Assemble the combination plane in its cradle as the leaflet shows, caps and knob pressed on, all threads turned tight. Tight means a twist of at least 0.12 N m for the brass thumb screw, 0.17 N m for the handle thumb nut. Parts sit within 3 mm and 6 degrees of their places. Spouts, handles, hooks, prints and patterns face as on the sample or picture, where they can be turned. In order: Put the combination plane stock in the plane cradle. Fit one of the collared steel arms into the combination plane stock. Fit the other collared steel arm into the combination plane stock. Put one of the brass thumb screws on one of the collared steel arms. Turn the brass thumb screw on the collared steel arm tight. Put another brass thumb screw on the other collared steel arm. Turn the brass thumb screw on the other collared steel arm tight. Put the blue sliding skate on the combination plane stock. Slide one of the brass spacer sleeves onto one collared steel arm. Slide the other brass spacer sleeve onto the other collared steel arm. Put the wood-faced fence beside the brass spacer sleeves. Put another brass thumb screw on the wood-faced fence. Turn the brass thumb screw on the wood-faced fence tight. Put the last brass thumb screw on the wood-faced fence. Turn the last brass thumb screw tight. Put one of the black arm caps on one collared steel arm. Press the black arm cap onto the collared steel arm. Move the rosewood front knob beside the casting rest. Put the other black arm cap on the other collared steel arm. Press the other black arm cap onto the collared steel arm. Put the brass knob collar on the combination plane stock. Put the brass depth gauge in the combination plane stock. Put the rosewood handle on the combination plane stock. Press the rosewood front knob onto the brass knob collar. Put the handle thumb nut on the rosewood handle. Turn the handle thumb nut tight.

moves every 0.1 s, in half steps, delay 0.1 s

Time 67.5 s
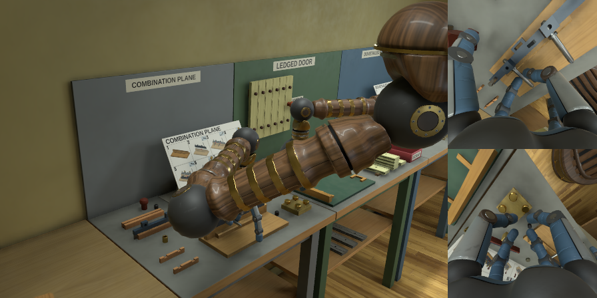C519 R569649590500600500427500431034t500473679i526500678m500526678r474500678e673573595 L510658542489599511572500569010t500515678i615500677m499486679r385500677e488593434

Lt500505501i517500491r483500491
Li521500487r479500487
Li517500488r483500488
Li512500491r488500491
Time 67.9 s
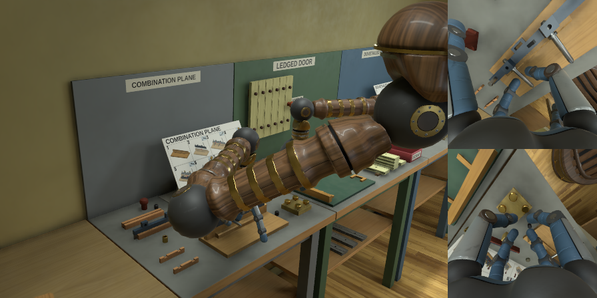C519 R569648590500600500427500431034t500473679i526500678m500526678r474500678e673573595 L510658542489599511572500569022t500521679i633500668m500480679r367500668e488593434

Li507500495r493500495
hold
Li501500499r499500499
L502496499
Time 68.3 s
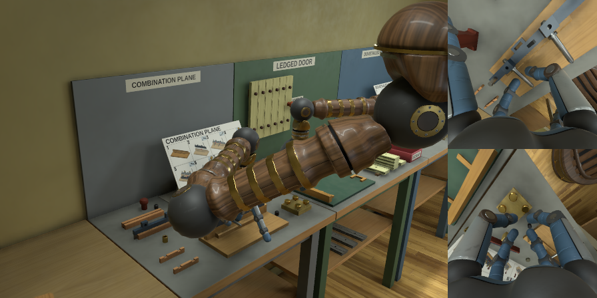C519 R569648590500600500427500431034t500473679i526500678m500526678r474500678e673573595 L510658542489599511572500569022t500521679i645500659m500479679r355500659e488593434

R502502499500494500500 L502484499i502500498r498500498
R503506497500488500500 L502470499i503500497r497500497
R505512493500480500500 L502454499
R505518493500472500500 L502444499499500498500e488472513
